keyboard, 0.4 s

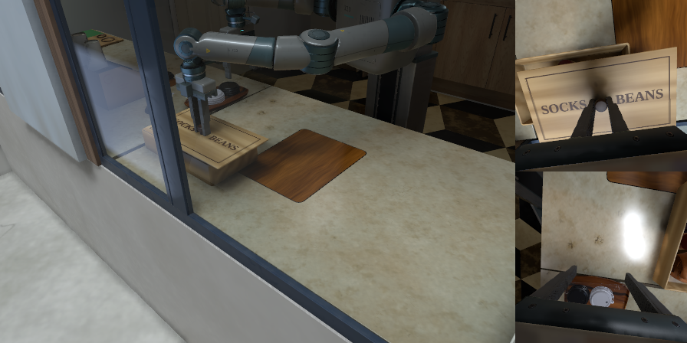R -97 562 1517, 0 100 0, -69 0 -72, 115. L -201 589 1109, 0 100 0, 72 0 -69, 27. Base. Camera 726, -3 56 83, 100 6 0

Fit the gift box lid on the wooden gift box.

L> a17 f6 w37 k1 x10
